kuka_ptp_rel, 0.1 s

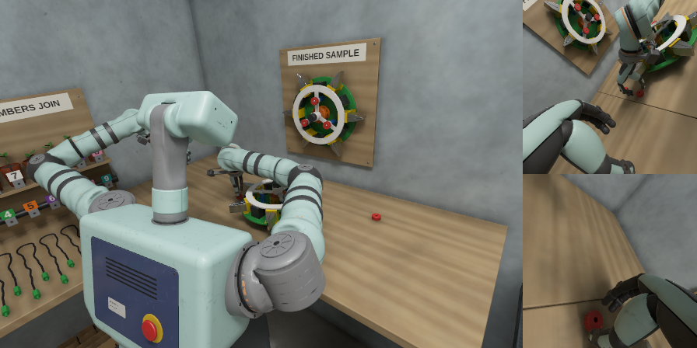R joints 111 13 -70 72 84 -89 87, 565 186 884, 0 0 -100, 90 43 0, 34, tips 13 16 104, 20 62 106, 5 62 105. L joints 115 116 -77 113 143 -79 11, 468 367 1019, -1 -1 -100, -82 57 0, 49, tips 13 -9 104, 20 -70 105, 5 -70 105. Torso joints 118. Base. Camera -178 -394 1363, 77 49 -41, 49 -87 -11

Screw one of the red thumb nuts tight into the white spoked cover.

R: PTP_REL {A1 -0.57, A2 -0.16, A3 -0.33, A4 0.01, A5 -0.74, A6 0.49, A7 0.03}
R: GRIP(24.8)
R: SET_thumb({thumb_x -0.1, thumb_y 1.3, thumb_z 0.0})
R: SET_index({index_x 0.0, index_y -2.5, index_z 0.0})
R: SET_middle({middle_x 0.0, middle_y -2.1, middle_z 0.0})
L: GRIP(48.4)
